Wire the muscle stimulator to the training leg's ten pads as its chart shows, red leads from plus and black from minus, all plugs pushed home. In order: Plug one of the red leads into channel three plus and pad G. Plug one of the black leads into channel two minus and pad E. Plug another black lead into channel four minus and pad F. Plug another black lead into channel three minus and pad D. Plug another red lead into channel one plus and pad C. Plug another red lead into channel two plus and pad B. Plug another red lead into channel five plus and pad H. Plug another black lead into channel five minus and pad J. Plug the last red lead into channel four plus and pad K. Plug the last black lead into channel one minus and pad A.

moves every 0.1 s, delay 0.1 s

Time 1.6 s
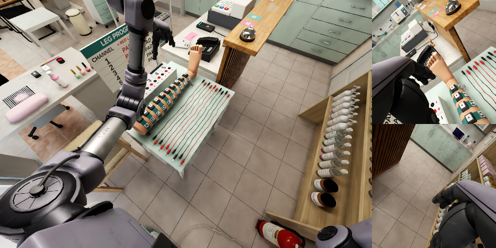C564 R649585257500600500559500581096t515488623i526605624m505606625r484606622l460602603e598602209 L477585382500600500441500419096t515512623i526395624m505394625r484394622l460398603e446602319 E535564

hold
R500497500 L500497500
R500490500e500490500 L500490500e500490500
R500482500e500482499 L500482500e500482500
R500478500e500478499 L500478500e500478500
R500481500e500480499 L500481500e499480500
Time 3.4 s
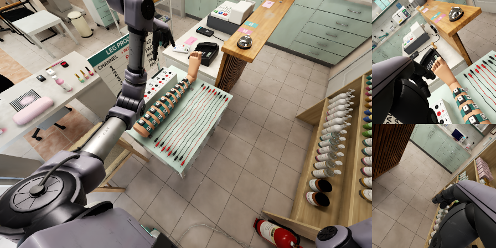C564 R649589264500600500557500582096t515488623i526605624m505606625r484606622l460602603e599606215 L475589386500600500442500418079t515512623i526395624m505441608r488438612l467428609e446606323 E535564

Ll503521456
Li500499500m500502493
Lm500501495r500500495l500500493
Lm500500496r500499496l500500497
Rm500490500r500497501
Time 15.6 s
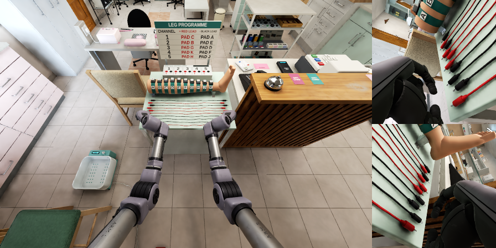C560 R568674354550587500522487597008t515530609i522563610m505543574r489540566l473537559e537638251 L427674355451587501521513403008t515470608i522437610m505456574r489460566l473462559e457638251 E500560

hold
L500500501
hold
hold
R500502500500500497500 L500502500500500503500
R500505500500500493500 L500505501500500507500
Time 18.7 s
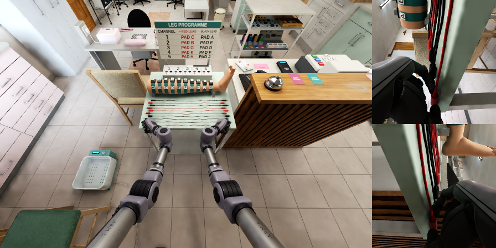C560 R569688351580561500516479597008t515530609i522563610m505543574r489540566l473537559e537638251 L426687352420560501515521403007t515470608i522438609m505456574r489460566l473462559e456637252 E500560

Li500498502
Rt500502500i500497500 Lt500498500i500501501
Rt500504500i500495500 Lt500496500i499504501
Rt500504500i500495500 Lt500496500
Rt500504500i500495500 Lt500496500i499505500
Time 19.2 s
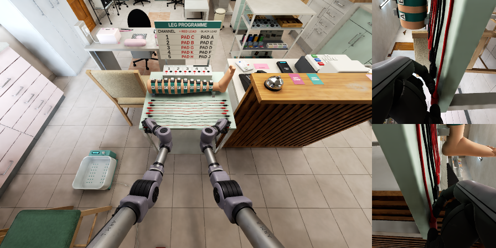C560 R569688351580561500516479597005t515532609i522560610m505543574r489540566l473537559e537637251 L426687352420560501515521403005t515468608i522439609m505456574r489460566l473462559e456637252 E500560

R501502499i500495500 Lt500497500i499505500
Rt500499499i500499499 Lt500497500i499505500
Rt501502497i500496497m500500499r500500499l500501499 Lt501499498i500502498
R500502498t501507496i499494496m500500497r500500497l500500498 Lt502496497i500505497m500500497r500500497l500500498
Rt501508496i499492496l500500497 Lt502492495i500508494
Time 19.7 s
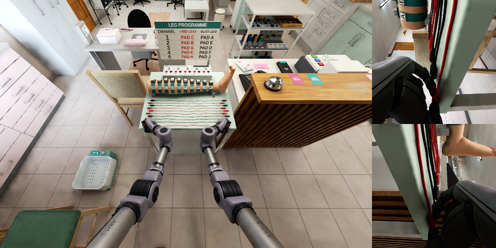C560 R569688351580561500516479596002t515534608i522557609m505543574r489540566l473537559e537637251 L426687352420560501515521403001t515465609i522443610m505456574r489460566l473462559e456637252 E500560

Rt501508497m500500497r500500497 Li499508496m500500497r500500497l500500497
Rm500500497r500500497l500500498 L500503498t501492497m500500497r500500497
Rt502508497i499492496m500500497l500500498 Lm500500497l500500498
Rm500500497r500500497l500500498 Lm500500497r500500497l500500498
Ri499491496m500500497l500500498 Lm500500497r500499497l500500498
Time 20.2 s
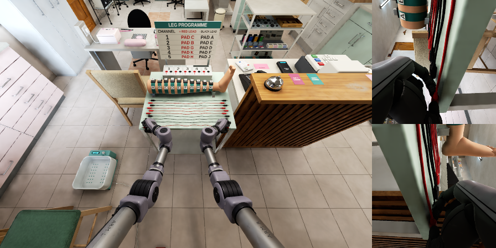C560 R569688351580561500516479596000t515535607i522556609m505543569r489540561l473537555e537637251 L426687352420560501515521403000t515464608i522443609m505456569r489460561l473462556e456637252 E500560

R500500499m500500497r500501497l500501498 L500501499
R500495500500499502500 L501497500499500498500i499509496m500500497r500499497l500499498
R499489502499499505500m500500497r500501498l500501498 L502490502499501495500
R498481506499499508500t502505498i500495497m500501498r500501498 L503481506499501492500t501494498i499507497m500500497r500499498l500499498
R496474509499499511500m500501498l500501499 L504474508499501489500t501496498i500505497m500499498l500499498
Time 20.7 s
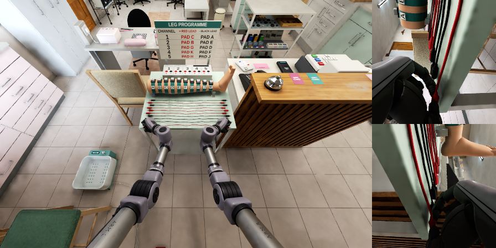C560 R569686351578562500516480597000t515535608i522556610m505543565r488541558l473538553e537638250 L426686352422562500515520403000t515464608i522443609m505456565r488458557l473462553e457637252 E500560

R495467510499498515500t502504498i500496497m500501499r500501499l500501499 L505467510498502485500t501495498r500499499
R494463511498497517500t501505498i500495497 L506463511498503483500t502494497i500506496l500499499
R493461512498497518500t501506498i499494497r500501500l500501499 L506460512498503482500t502493497i500507496
R493460511498497519500t501507497i499493496 L507460511498503481500t502492496i500508495
R492460509498497519500t501508497i499492496 L507459510498503481500
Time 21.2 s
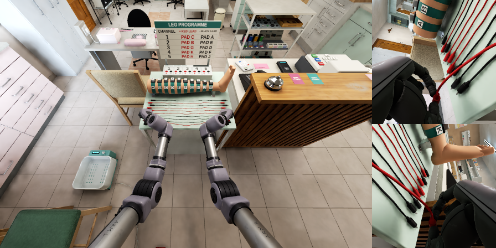C560 R565670356558582501516487598001t515535608i522556609m505545563r488543556l472540551e534636252 L430669358442581501515512402000t515465608i522444609m505455563r488457555l472460551e459636253 E500560

R493459508498497518500t502509496i500492495 L508459508498503482500t501491496i499509496
R492457507498497518500 L508457507498503482500
R492456506497497519500i499491495 L508456505497503481500
R492455504497497519500 L507455504497503481500
R492454504498498518500 L507455504498503482500
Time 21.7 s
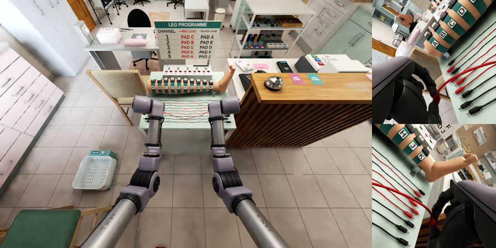C560 R560648360527596501513496599000t515535608i522556610m505545563r488543556l472540550e536629261 L435648362473596500512504401000t514465608i522444610m505455563r488457555l472460551e457629262 E500560

R493455504498498518500 L507456503498503482500
R493455504498497519500 L507456504497503481500
R493457503497497518500 L507457504497502482500
R493461503497498517500 L506460503498502483500
R495470503498499513500 L505470502498502487500
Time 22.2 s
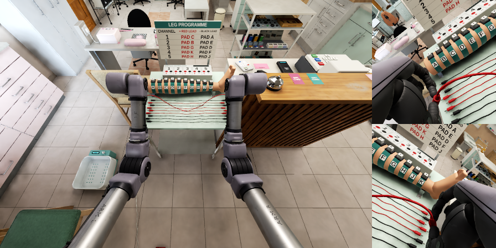C560 R554624362494600498508502600000t515535608i522556610m505545563r488543556l472540550e544618272 L441624363505600497506497400000t514465608i522444610m505455563r488457555l472460551e449618273 E500560

R497478502499499510500 L503479501498501490500
R498488501t502507497i499492495 L502488501t503493497i500507496
Rt502504499i500495497 L500496501500500498500t503496498i500504497
Rl500500501 Lr500500501
Rm500500501r500500501 Lm500500501l500500501
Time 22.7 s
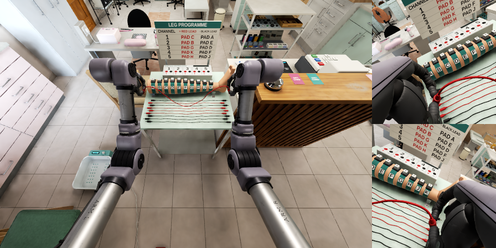C560 R552614363480598496506505600000t515535608i522556610m505545563r488543556l472540550e548613277 L443614364520598495503494400000t515465609i522444610m505455563r488457555l472460551e445612278 E500560

L500501500i500503498
Rr500499501 Lt501495498r500500501
L500501500
hold
L500501500
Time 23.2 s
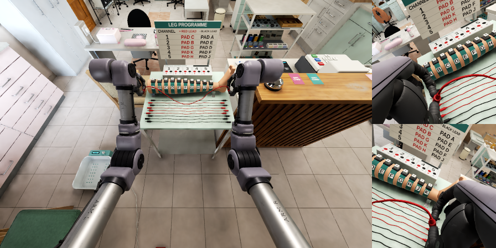C560 R552614363480598496506505600001t516534608i522556610m505545564r488542557l472540551e548613277 L443615364520598495503494400000t516465608i522444609m505455564r488457557l472460552e445613277 E500560

hold
hold
hold
B503500500
B511500500
B522500500
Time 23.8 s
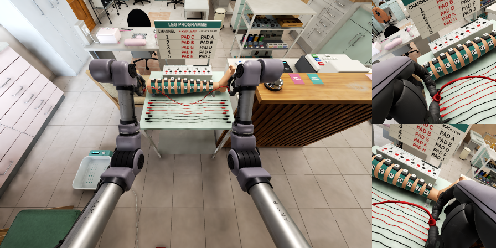C560 R552615363480598496506505600001t516534608i522556610m505545564r488542557l472540551e548613277 L443615364520598495503494400000t516465608i522444609m505455564r488457557l472460552e445613277 E500560

B533500500
R500499501 B542499500
B550498500
B557498500
B563499500
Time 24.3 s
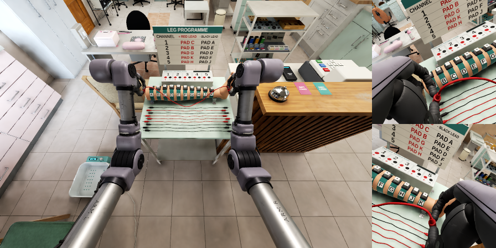C560 R556613365480598496506505600001t516534608i522556610m505545564r488542557l472540551e552611279 L447613366520598495503494400000t516465608i522444609m505455564r488457557l472460552e448611279 E500560

B568499500
B569498500
B569498501
B569498501
B566498500
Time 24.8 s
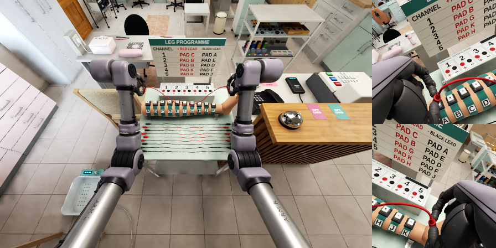C560 R559616369480598496505505600001t516534608i522556610m505545564r488542557l472540551e556614279 L450616369520598495504494400000t516465608i522444609m505455564r488457557l472460552e452614279 E500560

B563498500
B558499500
B549499500
B542499500
B532499500
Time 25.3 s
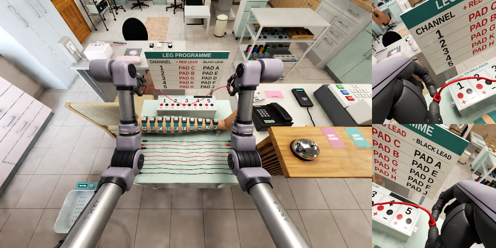C560 R557613366480598496506505600001t516534608i522556610m505545564r488542557l472540551e553611277 L448614366520598495503494400000t516465608i522444609m505455564r488457557l472460552e449611277 E500560

B522500500
B512500500
hold
hold
hold
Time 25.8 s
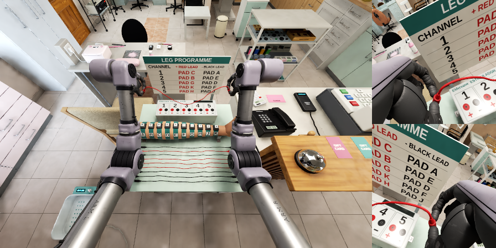C560 R553612365480598496505505600001t516534608i522556610m505545564r488542557l472540551e550610278 L444613365520598495503494400000t516465608i522444609m505455564r488457557l472460552e446610279 E500560

hold
hold
hold
hold
hold
